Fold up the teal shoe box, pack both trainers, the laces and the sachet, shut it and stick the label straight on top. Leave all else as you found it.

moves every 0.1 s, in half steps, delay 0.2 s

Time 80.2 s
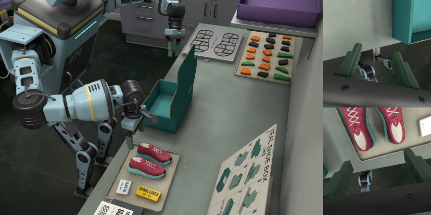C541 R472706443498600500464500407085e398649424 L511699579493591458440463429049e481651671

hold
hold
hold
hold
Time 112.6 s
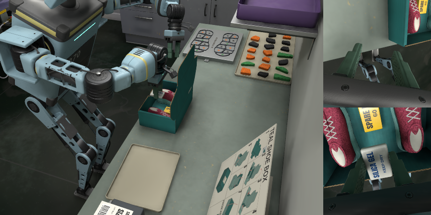C541 R492716521500600500463500407039e443657463 L511699578493591458440463429049e480651670

R500574500e496532507
R500554500
R500534500501500498517
R498516501
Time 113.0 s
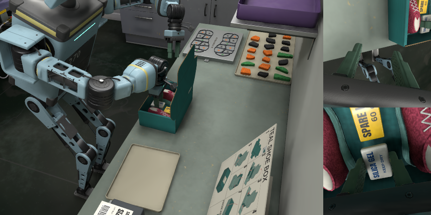C541 R492732521499600500463500407039e442665464 L511699578493591458440463429049e480651670

R500504500
hold
R500500500
hold
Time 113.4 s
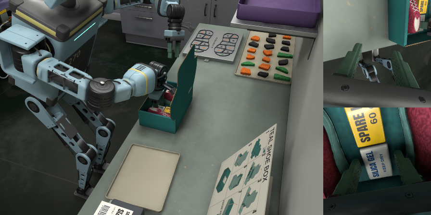C541 R492735521500600500463500407056e442666464 L511699578493591458440463429049e480651670

hold
R500468500
R500434500
R500420500
R499422498
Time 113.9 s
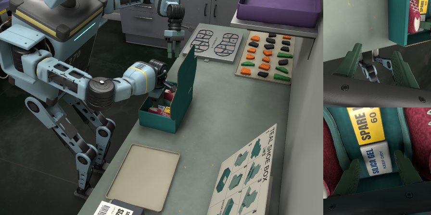C541 R492728521501600500463501407056e442663463 L511699578493591458440463429049e480651670

R498412487e500448485
R494406471500498500500
R487424450502490494500
R480452432505482489500 L502498501498502499500
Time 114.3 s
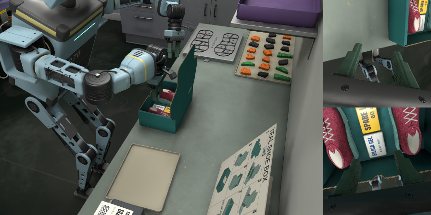C541 R492709518501600500464501407056e441652459 L511699578493591458440463429049e480651670

R481468428509470482500 L513488498493512494500
R484478435511462478500 L526478497487522486500
R483482437511460476500e424500426 L532474499484526483500
R485480437512460474497 L533474501484528485500
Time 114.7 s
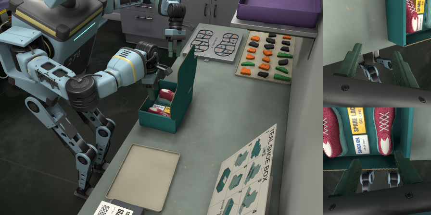C541 R488700503513599508485510402056e429650442 L514696577494589454432463437049e480651670

R487478438512460474500 L534472499484528485500
R487478438512460474500 L532474497484528485500
R487476438512458474500 L533476495484528485500
R487474438512458474500 L531476492484526483500
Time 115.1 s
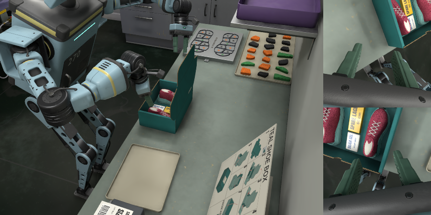C541 R484695489528593523518518403053e410652428 L521690577493583445416465458049e480652670

R488474440512460474500 L533478487484526483500
R491474439512460474500 L532482482484528485500
R495474438512458474500 L530486477484528485500
R501476438512458474497 L527490472484528485500
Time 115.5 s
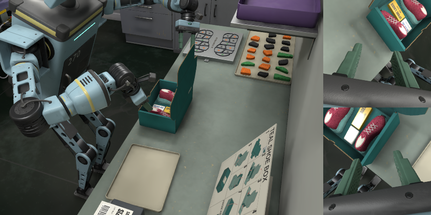C541 R482690475535584541551519416053e393654421 L528685575490576436406472481049e482653667

R518480445512460474500e490504497 L524496467484526485500
R535484452512460474500e519510506 L523500465482526482500e518510468
R551492469512458474500 L521502464482528482500
R565500486512458474500 L519502464484528485500
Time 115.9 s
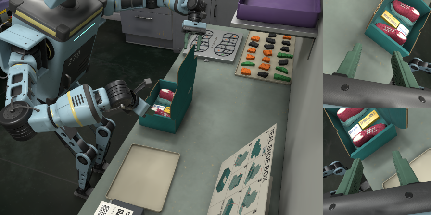C541 R485685463535573559577513438050e390656421 L534684568485569429402483505049e487656660

R578508496509464476500 L517508463484528485500
R580508503506472481500 L516502465484524485500
R549506504503486488500 L510502480490514491500
R516502503501496496500
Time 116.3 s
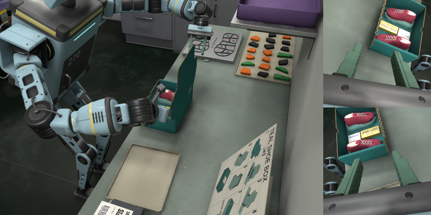C541 R501686461528562573593503463050e410661429 L538685560477562425404497527049e491660650

L498498499
hold
hold
hold
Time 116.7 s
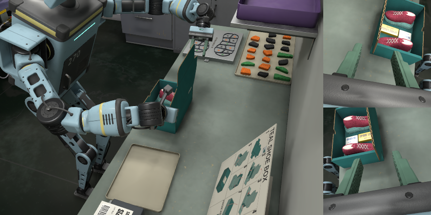C541 R503686462527561574593502464050e412661431 L538684559477561424404499528049e491660649

L502500501
L503500503
hold
hold
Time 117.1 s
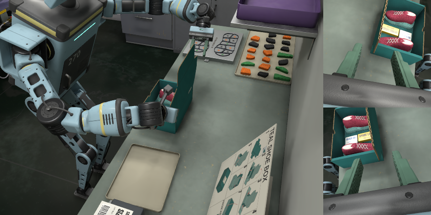C541 R503686462527561574593502464050e412661431 L538685559477561424404499528049e491660649

hold
R506516521499496498490 L495514482501504498490
R513534541499494498500e516512511 L490528464501508498500
R517542549500494500500e514514515 L488536457
R515536542500498500500 L488532461
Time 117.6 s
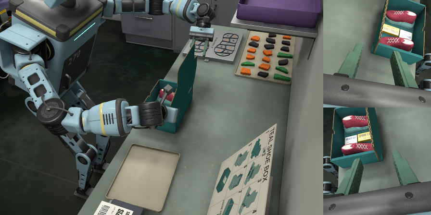C541 R504689465527562574594500466040e413663432 L537687556476562425405499530039e492662646

R509522528 L490520476
hold
hold
R499500498500500500460 L500500500500502500460
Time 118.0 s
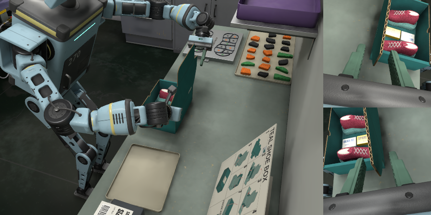C541 R506695472525562575595501467040e415665434 L536692550475562425405499532039e492664643

hold
R500500500
hold
hold
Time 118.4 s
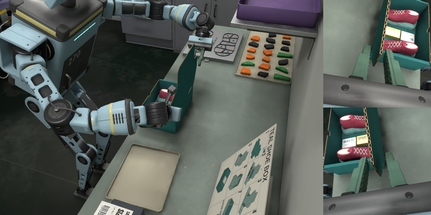C541 R506695472525562575595501467015e415665434 L536692550474562426405499532008e492664642

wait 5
L498498499
hold
hold
hold
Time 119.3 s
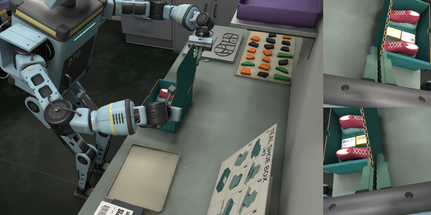C541 R506695472525562575595500467002e415665434 L536692550474562426405500532002e492664643

R495500503501518502500 L494498500501482502500
R490500505500536506500 L490498499502464507500e485490550
R486500511502542509500 L484498499504458507500
R488500511502542509500 L484496499506456508500
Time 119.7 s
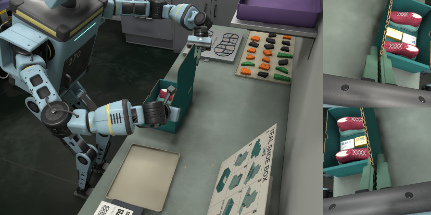C541 R505695472534562571589502455002e409666430 L535692550484562423402497519002e491663648

R490500512500540508500 L486498498505456506500
R490500512498540508500 L484500497504458501500
R488502513496542505500 L480500496502458499500
R487502515497542503500e472470483 L478500496501458496500
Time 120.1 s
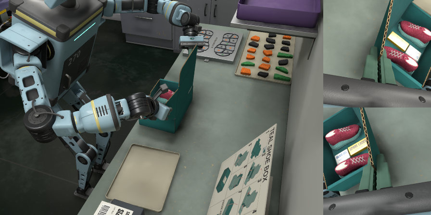C541 R503694474552563557570506429002e399663425 L531692550508564424401494485002e487659658

R487504517496540501500e482474489 L476500495502458494500
R489504518496540501500e493490496 L479502494500460494500
R489506518496540501500 L479502492498460493500
R488508519496540499500 L480504490498460491500
